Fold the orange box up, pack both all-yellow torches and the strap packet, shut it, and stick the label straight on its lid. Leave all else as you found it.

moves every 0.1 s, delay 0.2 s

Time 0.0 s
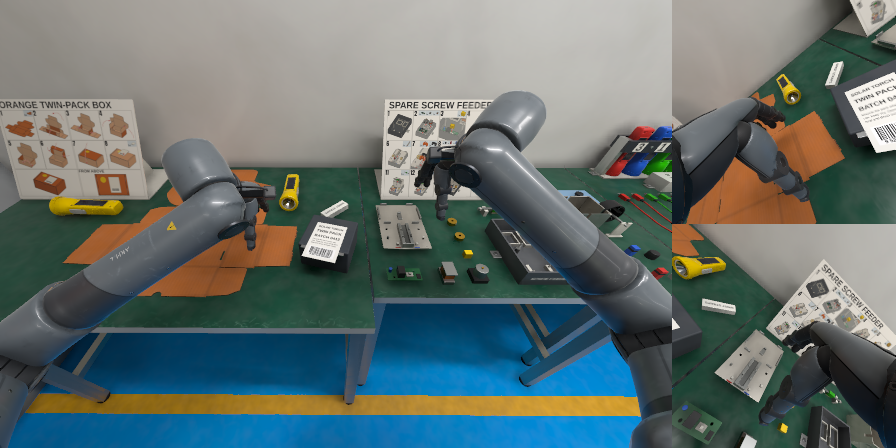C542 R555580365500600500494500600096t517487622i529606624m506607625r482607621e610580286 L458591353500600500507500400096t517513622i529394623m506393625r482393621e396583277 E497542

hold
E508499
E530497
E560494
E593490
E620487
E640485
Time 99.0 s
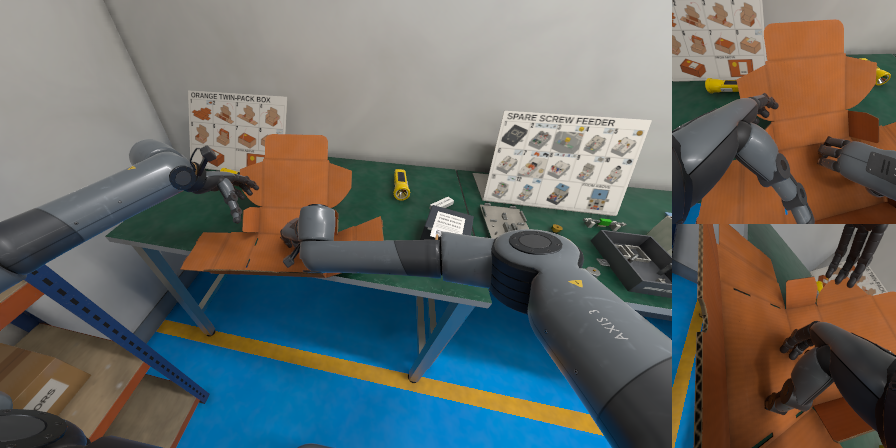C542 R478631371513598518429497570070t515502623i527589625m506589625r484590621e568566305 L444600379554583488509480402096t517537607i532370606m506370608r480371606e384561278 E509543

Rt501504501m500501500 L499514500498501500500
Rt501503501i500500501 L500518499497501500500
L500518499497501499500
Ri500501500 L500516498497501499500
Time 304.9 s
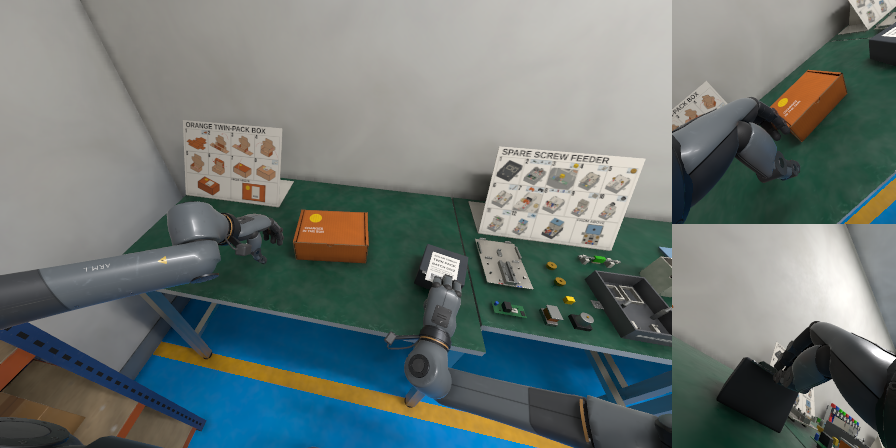C542 R570636346540542581519409538000t517538624i524552624m506553625r487552621e612595258 L460617357512599506463511408045t517484624i526423625m506422625r485422621e381556269 E509543

R497482495506500497500r500498499
R497479493508500496500m500494497r500498499e502495503
R496475490508500496500r500499500
R494472487508500497500e504497495
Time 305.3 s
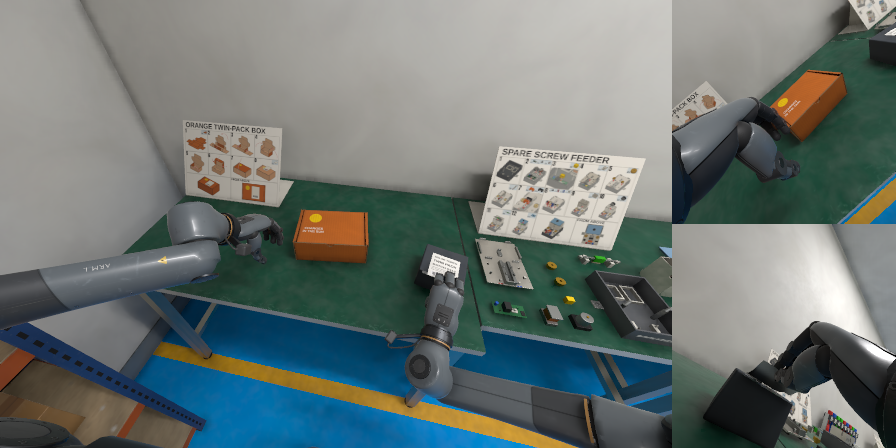C542 R569628344541533585514406530000t517540623i524552625m506552625r487548620e613593258 L460617357512599506463511408045t517484624i526423625m506422625r485422621e381556269 E509543

R492469484507500497500e504503487
R492470484506500497500e504505483
R496481489504500498500e502504488
R499494496502500499500
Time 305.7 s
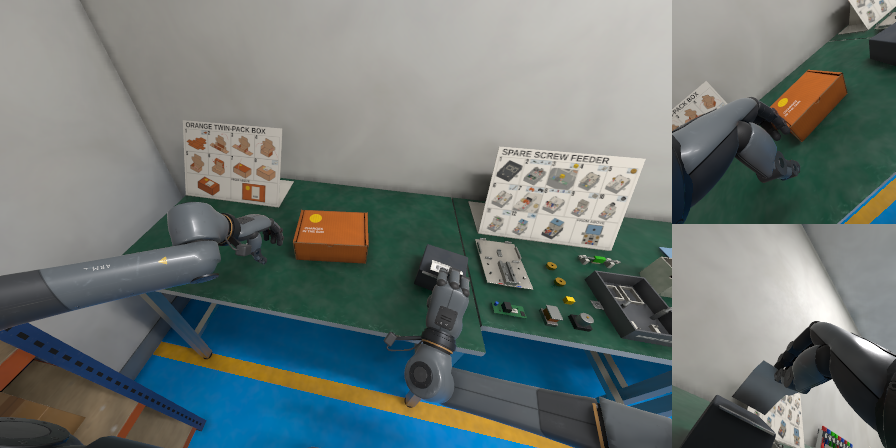C542 R567617338542524587510403521000t517540623i524552625m506552625r487547620e616593253 L460618357512599506463510408045t517484624i526423625m506422625r485422621e381556269 E509543

hold
hold
hold
hold
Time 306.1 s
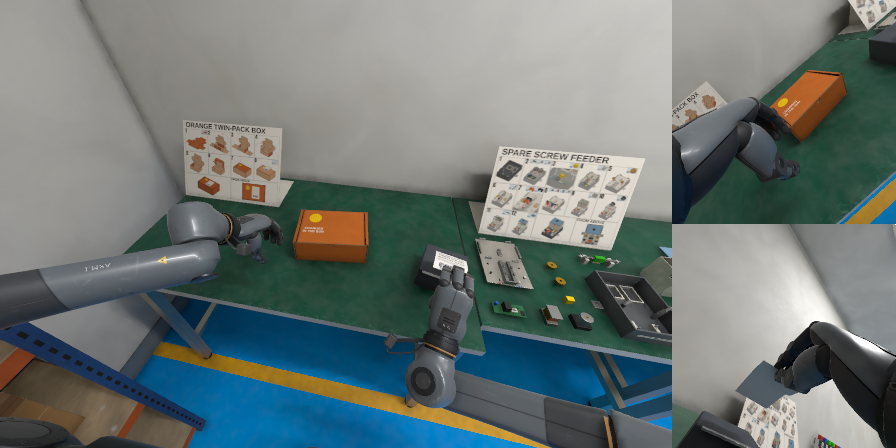C542 R566613337543521588509402519000t517540623i524552625m506552625r487547620e616593252 L460617357512599506463511408045t517484624i526423625m506422625r485422621e381555269 E509543

R483499514501497500500 L502501511499505500500
R465498528501493500500 L504502523499510500500
R459498534500491500500 L505503528499512500500
R459498533500491499500e478505528 L504502528498512501500
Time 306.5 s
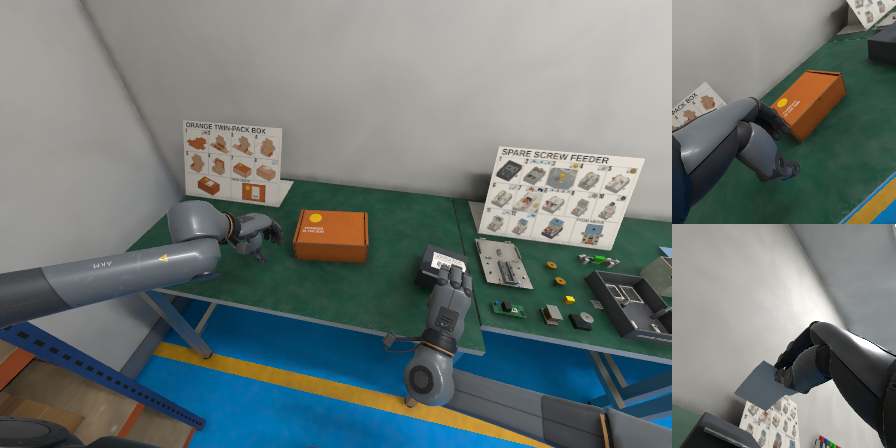C542 R561613341540520590509402518000t517540623i524552625m506552625r487547620e611596258 L460617361513599505458510410045t517484624i526423625m506422625r485422621e382558274 E509543

R460497531501491499500e477503529 L505500526499512501500
R460497530501491500500e475504527 L505500525499512500500
R460498531500491500500e474503525 L505502526499511500500
R459498532500491500500e473501525 L505502527499511500500
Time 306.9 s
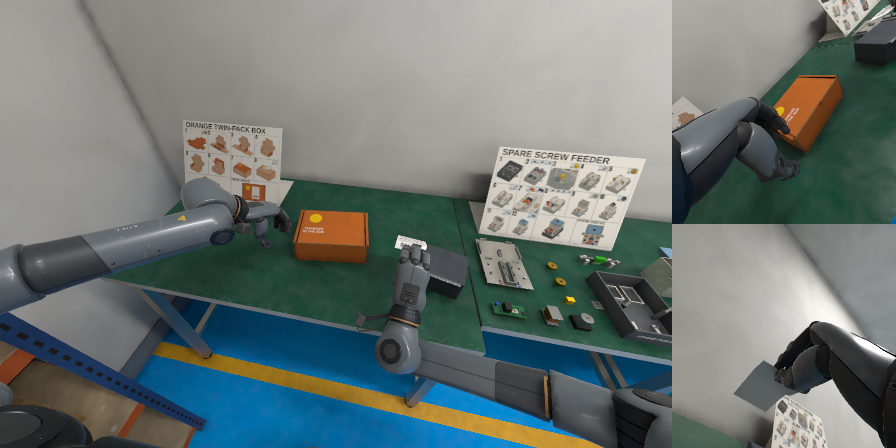C542 R543612355528518594505402518000t517540623i524552625m506552625r487547620e601599269 L462619372513599500442508419045t517484624i526423625m506422625r485422621e387561283 E509543

R459499532500491500500e472499524 L505502526499512500500
R460499532500491500500e471498523 L505501526499512501500
R460497532500491500500e469496523 L505501526499512501500
R461498531500491500500 L505501526499512501500
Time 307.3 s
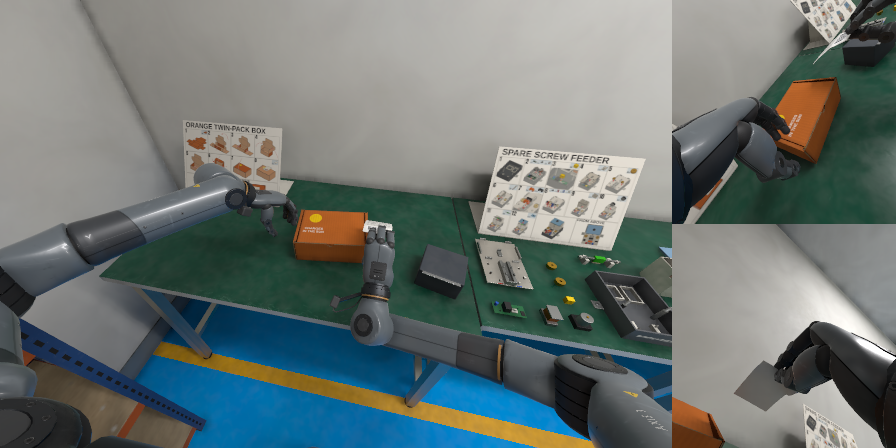C542 R524612369516518597503402518000t517540623i524552625m506552625r487547620e588599279 L464620383513599496429506430045t517484624i526423625m506422625r485422621e396566294 E509543

R465502529500492500500 L505501527499511500500
R471507526500493500500 L505501526499511500500
R483516520 L504502526500512501500
R494522513500498500500 L504501524500511501500
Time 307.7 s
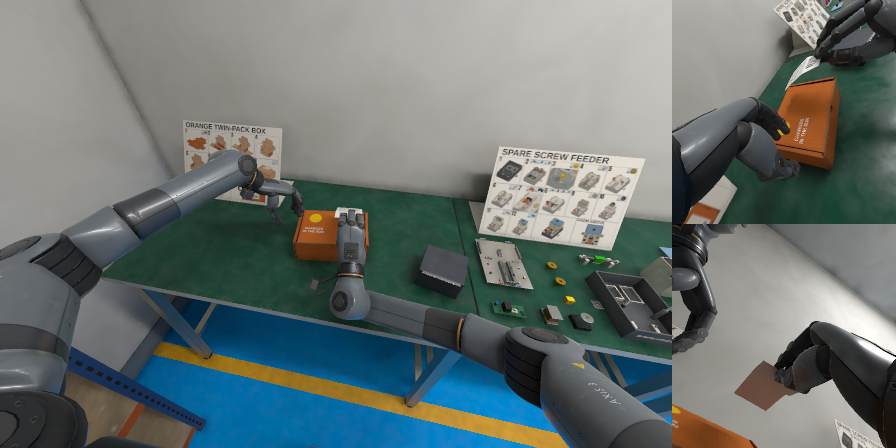C542 R506612384503517598501401517000t517540623i524552625m506552625r487547620e573597287 L466620396511599491416504445045t517484624i526423625m506422625r485422621e410569306 E509543

R500516506 L504501514499506500500
L501500505500502501500
R500500499
hold
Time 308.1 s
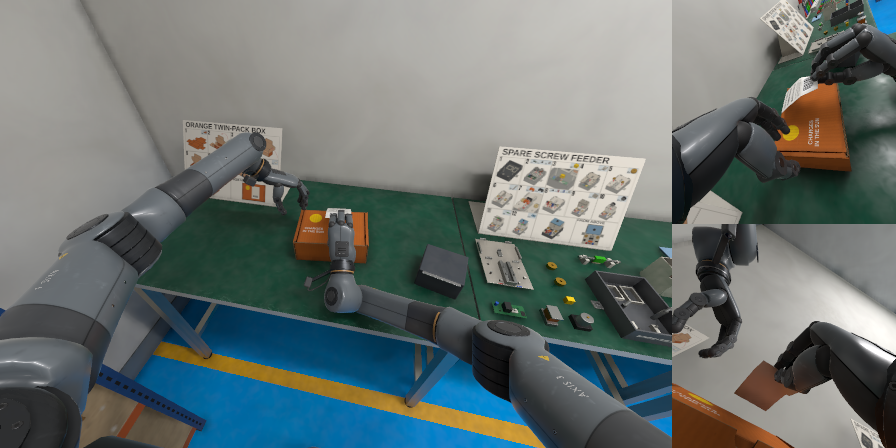C542 R504619387502517599501401517000t517540623i524552625m506552625r487547620e567598287 L468621403510599489411504455045t517484624i526423625m506422625r485422621e422568313 E509543

hold
hold
R501500501
R501500501 L500500500
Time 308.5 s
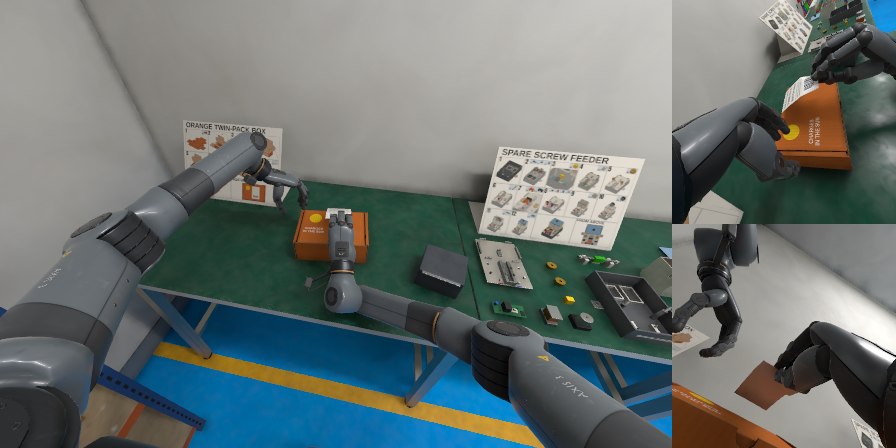C542 R504619387501517599500401517000t517540623i524552625m506552625r487547620e567598288 L467621403509599489411503455045t517484624i526423625m506422625r485422621e422568314 E509543

L499500500
hold
hold
hold
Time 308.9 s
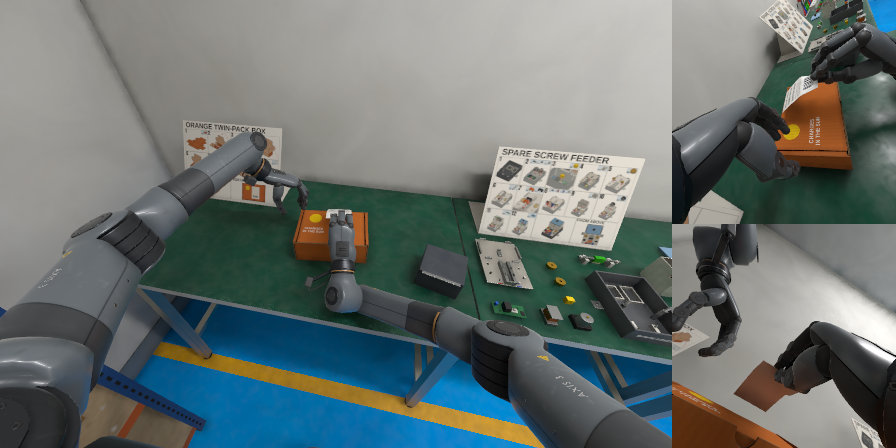C542 R504619388501517599500401517000t517540623i524552625m506552625r487547620e567598288 L467621403509599489411503455045t517484624i526423625m506422625r485422621e422568314 E509543

R500501499 L505500500
R500503499 L508501499
R500504500 L510502499501501500500
R500503500 L510502499501501501500
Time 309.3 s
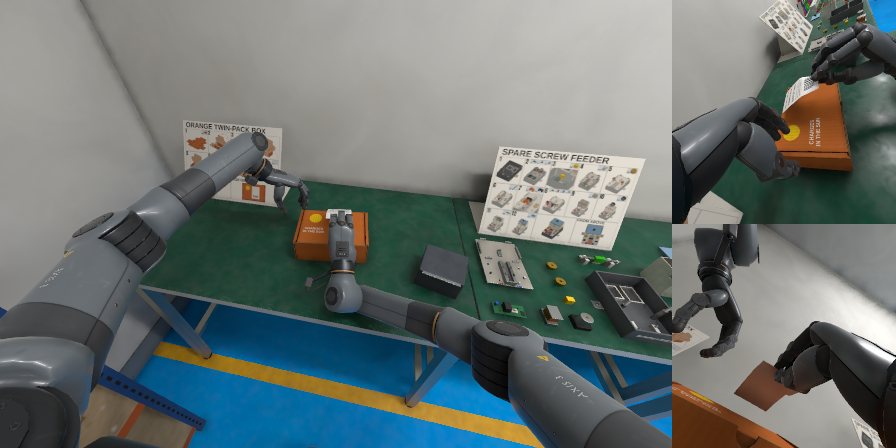C542 R504619387502517599500401517000t517540623i524552625m506552625r487547620e567598287 L469621403509599489411503455045t517484624i526423625m506422625r485422621e423568314 E509543

R499503499 L509502499501501501500
R500503499500501500500 L509502499
R500503499 L510502498501501501500
R500503500 L510502498
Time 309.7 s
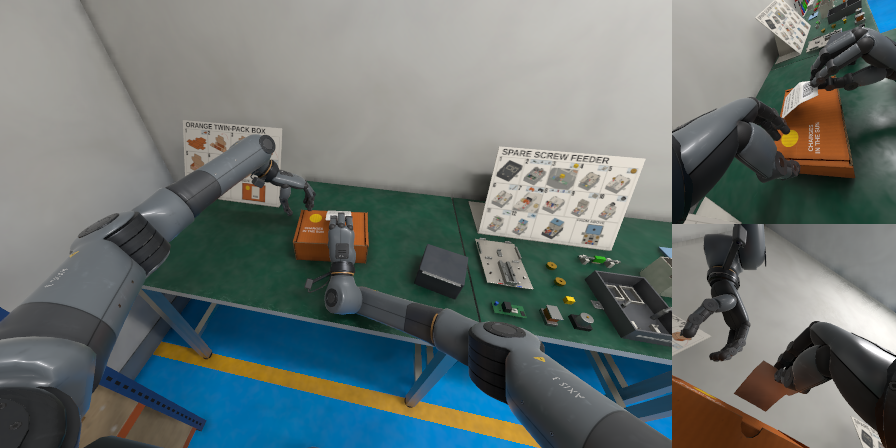C542 R504621387502517599501401517000t517540623i524552625m506552625r487547620e565599287 L473622403508599491410503456045t517484624i526423625m506422625r485422621e424569314 E509543

R500504500 L510501499
R500504499 L509502499501501500500
R500503499 L509502499
R500503499 L509502499501501501500
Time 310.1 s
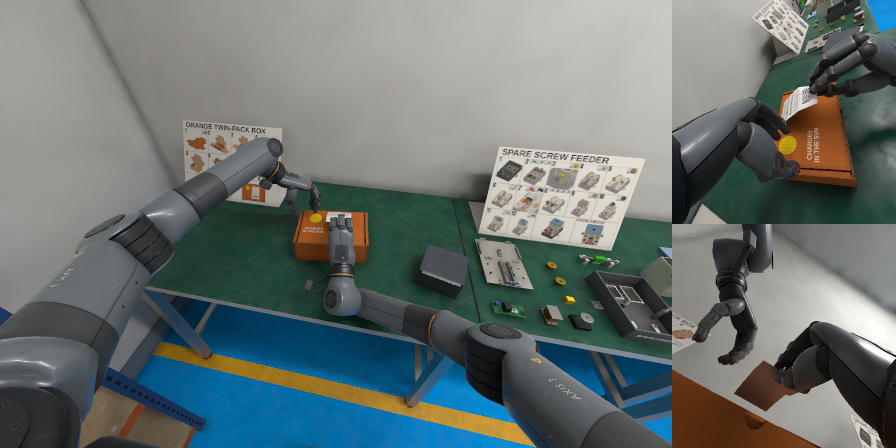C542 R504623387502517599501401517000t517540623i524552625m506552625r487547620e564599287 L478623402507599492409503458045t517484624i526423625m506422625r485422621e425569314 E509543

R499503499499500500500 L510501499
R500503499 L510502499501501501500
R500503499498500500500t501514495i499491496m500495498 L510502499
R500503499498500500500 L510501499501501501500
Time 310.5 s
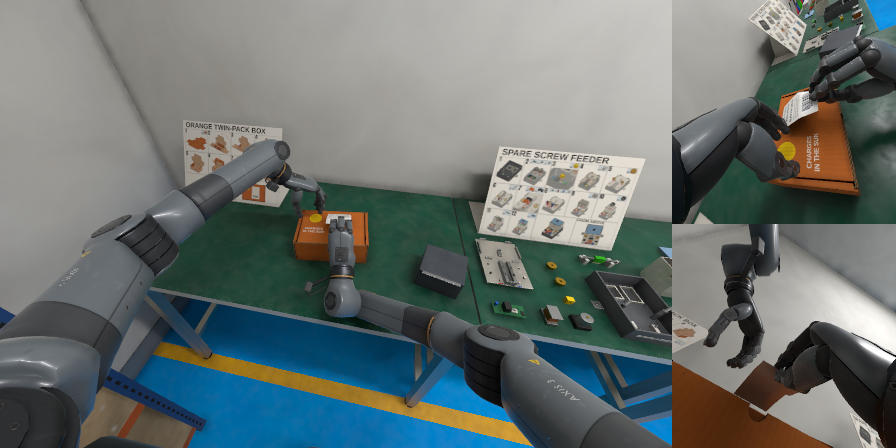C542 R504624387502518598501402518000t517540623i524552625m506552625r487547620e564600286 L482624402505600493409502459045t517484624i526423625m506422625r485422621e427570315 E509543

R500503499498500500500 L509501499e502497501
R500503499497500500500 L509502499
R500503499 L509502499501501501500
R500502499498500500500 L510502498
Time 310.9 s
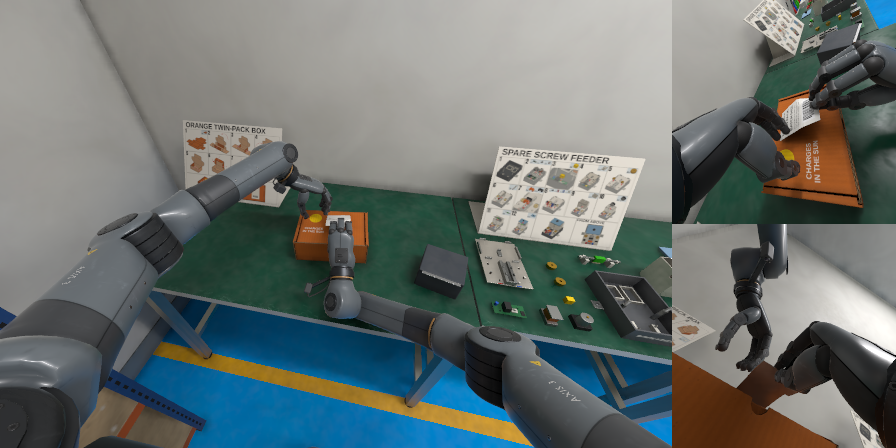C542 R504626386502522598501402522000t516540623i524551624m506552625r487547620e565600286 L486625402504600494409501460045t517484624i526423625m506422625r485422621e428569316 E509543

R500502499497500500500 L510502499
R501502499496500500500 L509502499501501500500
R501503499496500500500 L509502499501501501500
R500502499495500500500 L510502499
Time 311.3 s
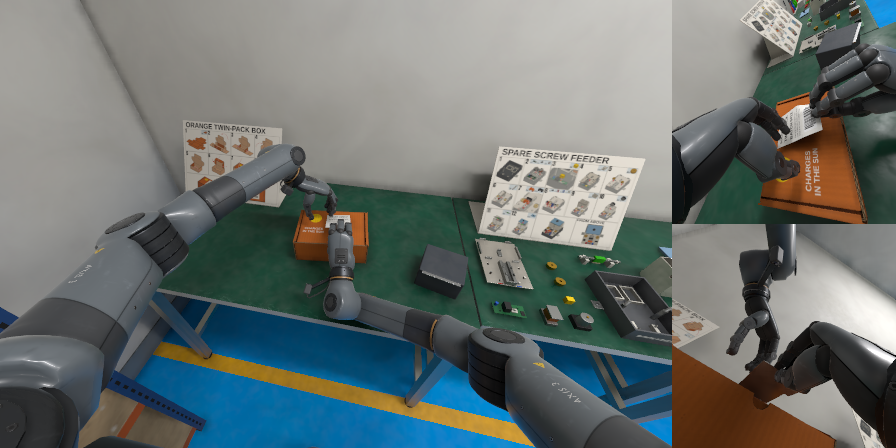C542 R504627386502526597501403526000t516540623i524551624m506552625r487547620e566600285 L490626401503600495408501461045t517484624i526423625m506422625r485422621e430570316 E509543

R500502499494500500500 L510501499501500500500
R500502499493500500500 L509501499501501501500
R500503499493500500500 L509502498501501501500
R500502499493500501500 L509503499
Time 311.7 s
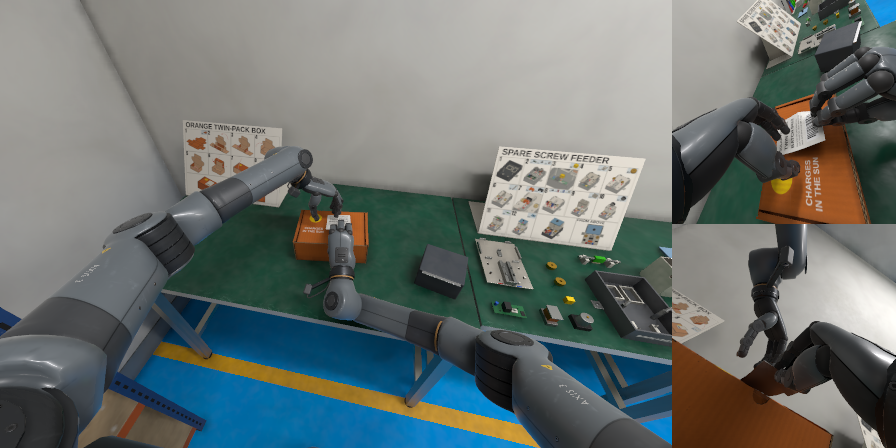C542 R504628386502535594500406535000t516540623i524551624m506552625r487547620e569601285 L494626401502600496408500462045t517484624i526423625m506422625r485422621e432570317 E509543

L506510499
L502516500
L499518500
L500515500
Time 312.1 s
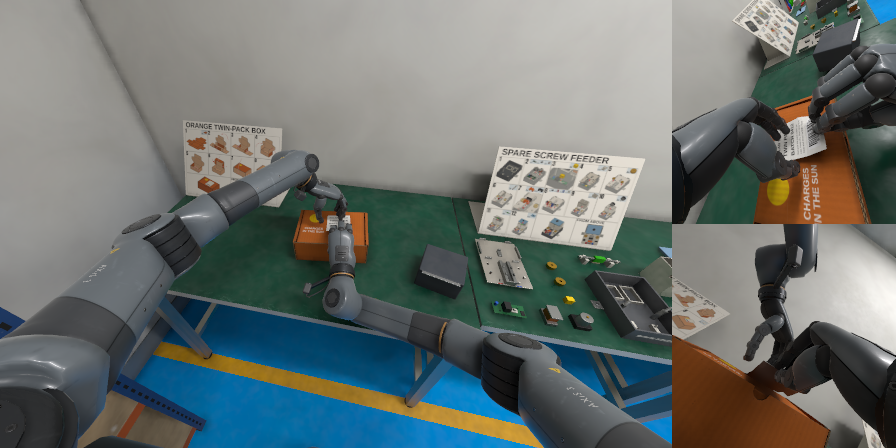C542 R504629385502540591501409540000t516540623i524551624m506552625r487547620e571601284 L496631401502600496407500462045t517484624i526423625m506422625r485422621e435572317 E509543

L500512500
Rt502511496i500494498m500496498 L499512499i500499500
Rt501504499i500498499m500499499 L498512499
Rt500499500i500501500m500501500r500501500 L498512499i500497500
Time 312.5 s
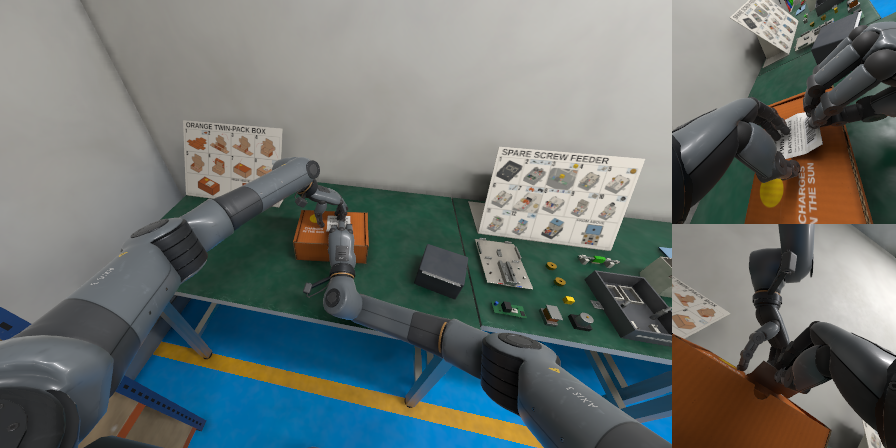C542 R504629386502540591501409540000t516539623i524551624m506552625r487548620e570601285 L497634402503600497407502462044t517484624i526424624m506423625r485422621e436574317 E509543

Rt500499500i500501500m500502500r500502500
Rt500499499i500503500m500503500r500503500
Rt500500499i500503500m500503500r500503500 Li500496501
Rt500497499i501507500m500507500r499507500
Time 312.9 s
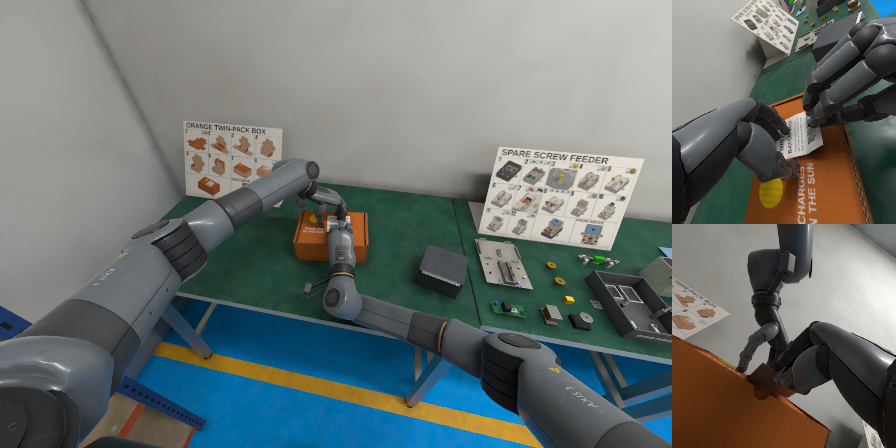C542 R504629386502540592501408540003t516534624i524553624m506554625r487550620e570601285 L497634402503600498407502462044t517484624i526424624m506423624r485422621e436574317 E509543

Rt501495499i501509500m500508500r499508500
Rt501495499r499509500 L498511499499500502500i500495501
Rr499508501
R499500500t501499500
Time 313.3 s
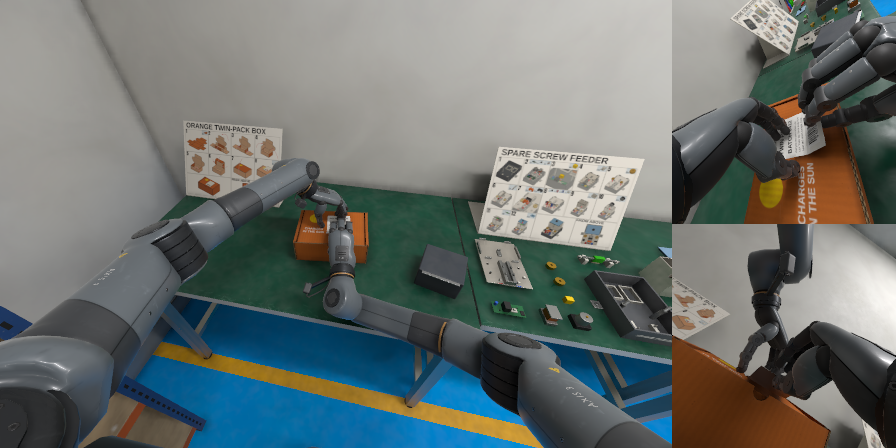C542 R504629386502540592501408540018t516527623i525562624m506562625r486559620e571601285 L497634402503600498407502462044t517484624i526424625m506422624r485422621e436574317 E509543

R499500495500501500500 Li500495501
R499499490t502502500e505501498 Lt499501499
R498498487500501500500t501505499
R497498485501501500500 Li500495500
